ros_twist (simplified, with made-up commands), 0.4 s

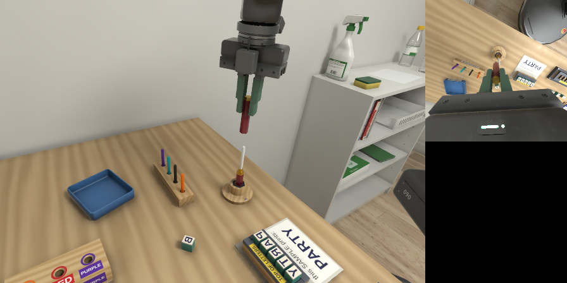R 580 -41 216, 0 0 -100, -92 39 0, 15. Camera 615 427 414, 5 -85 -52, -99 -9 6

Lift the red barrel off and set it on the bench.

twist: {linear: {x: 0.033, y: -0.089, z: -0.041}, angular: {x: 0.00, y: 0.00, z: -1.31}}
gripper: {position: 0.010}
